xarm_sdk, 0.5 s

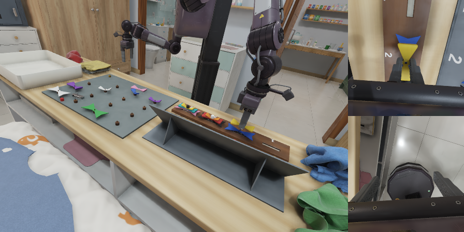R 442 -110 835, 0 0 -100, -26 -96 0, 110. L -122 643 844, -1 0 -100, 58 81 0, 14. Base. Camera 184 1130 1157, -9 -84 -53, -99 3 12
right.set_servo_cartesian([441.7, -110.2, 835.3, 179.9, 0.1, -15.3])
right.set_gripper_position(850)
left.set_servo_cartesian([-121.9, 643.2, 843.9, -179.9, -0.3, 144.2])
left.set_gripper_position(110)
base.move(0.0, 0.0, 0.0)

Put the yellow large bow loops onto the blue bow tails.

right.set_servo_cartesian([441.5, -109.9, 835.5, 179.9, 0.1, -15.2])
left.set_servo_cartesian([-121.8, 643.4, 830.8, -179.8, -0.3, 144.2])
left.set_gripper_position(65)
base.move(0.0, -0.3, 0.0)
